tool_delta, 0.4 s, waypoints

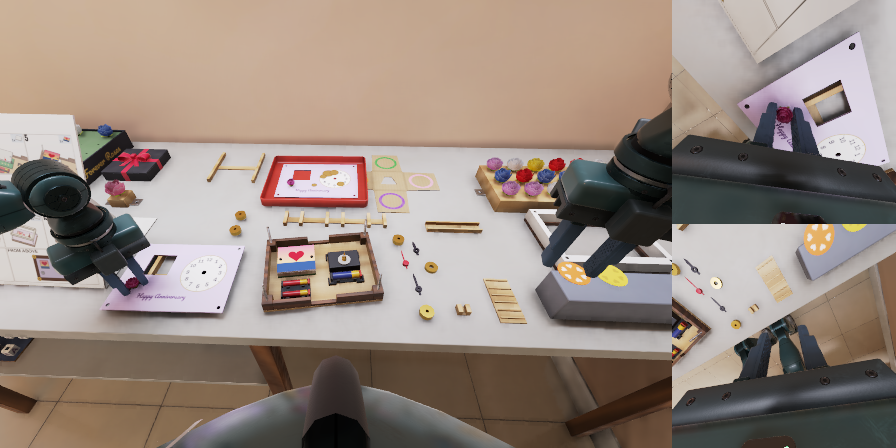R 290 278 223, 0 100 1, 94 0 -34, 36. L -362 430 295, -1 100 0, 71 0 71, 20. Base. Head 0 44. Camera 458, 0 69 72, 100 0 0

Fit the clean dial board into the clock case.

R500500500500500500500 L494508435500500500495 B500500500
